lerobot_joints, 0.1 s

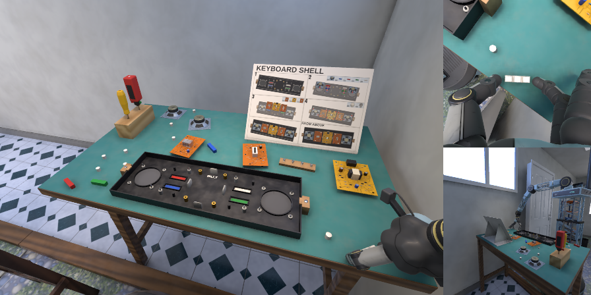R joints 71 88 12 69 18 34 -41, 463 -569 24, 29 28 -92, 72 -70 1, 63, tips 0 -44 176, 30 123 159, 0 42 178, -30 123 159. Torso joints 911. Base. Camera 87 -413 523, 69 41 -60, 48 -88 -4
{"j1.pos": 70.8, "j2.pos": 87.8, "j3.pos": 11.6, "j4.pos": 69.4, "j5.pos": 17.9, "j6.pos": 34.1, "j7.pos": -41.0, "grip.pos": 42, "thumb_x.pos": 0.0, "thumb_y.pos": -44.4, "thumb_z.pos": 175.9, "index_x.pos": 30.3, "index_y.pos": 123.0, "index_z.pos": 158.6, "middle_x.pos": 0.0, "middle_y.pos": 42.3, "middle_z.pos": 178.0, "ring_x.pos": -30.3, "ring_y.pos": 123.0, "ring_z.pos": 158.6, "t1.pos": 911.2, "forward.pos": 0.0, "left.pos": 0.0, "turn_left.pos": 0.0}

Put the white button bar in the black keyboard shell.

{"j1.pos": 71.0, "j2.pos": 87.9, "j3.pos": 11.8, "j4.pos": 69.6, "j5.pos": 17.9, "j6.pos": 33.8, "j7.pos": -41.2, "grip.pos": 38, "thumb_x.pos": 0.0, "thumb_y.pos": -40.9, "thumb_z.pos": 175.9, "index_x.pos": 30.3, "index_y.pos": 125.4, "index_z.pos": 156.2, "middle_x.pos": 0.0, "middle_y.pos": 38.8, "middle_z.pos": 178.0, "ring_x.pos": -30.3, "ring_y.pos": 125.4, "ring_z.pos": 156.2, "t1.pos": 911.1, "forward.pos": 0.0, "left.pos": 0.0, "turn_left.pos": 0.0}
